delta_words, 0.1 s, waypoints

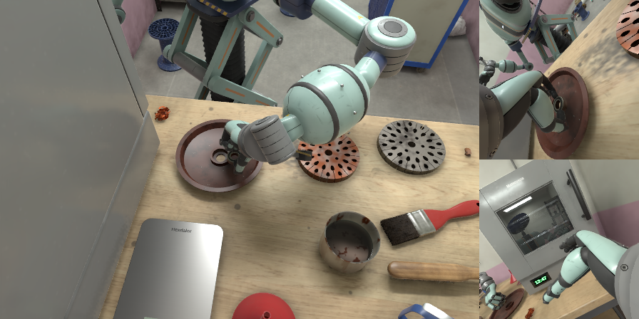R -440 426 761, 63 36 -69, -64 -27 -72, 96, tips 15 -12 123, 21 106 124, 4 106 125, -13 107 122. L -31 621 424, -37 93 -7, 17 -1 -99, 17, tips 17 -24 107, 17 -69 107, 6 -45 63, -10 -42 56. Camera 650, -2 83 56, 100 2 0

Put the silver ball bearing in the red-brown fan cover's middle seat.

R left 1 L left 8 up 17 away 5 ccw 16 tipleft 1 close 15t501487495i502514494m500499499r500500500
